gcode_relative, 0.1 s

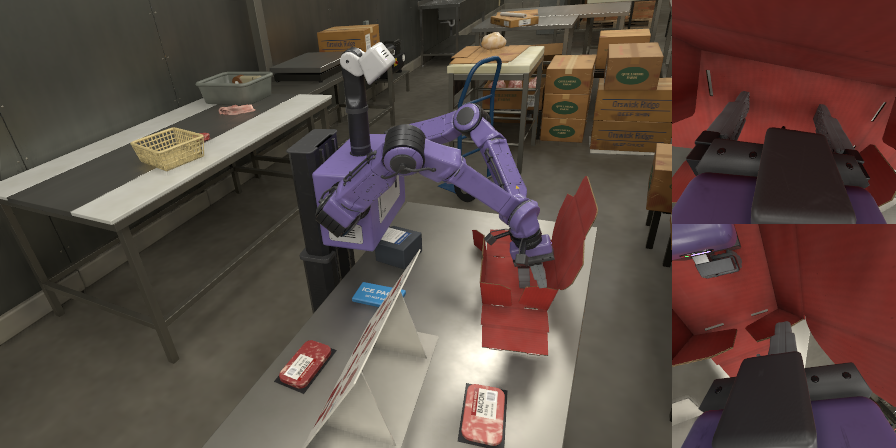R 579 -154 98, 32 3 -95, 94 10 32, 0. L 531 -15 16, 11 1 -99, 10 -99 0, 94. Base. Camera 571 -1236 883, -40 77 -49, 91 40 -12

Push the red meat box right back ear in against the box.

T1 G91 G1 X-4.4 Y0.2 Z-1.9 A0.4 B-1.0 C0.0 S0.0
T2 G91 G1 X0.0 Y0.1 Z1.8 A0.0 B0.0 C0.0 S94.0
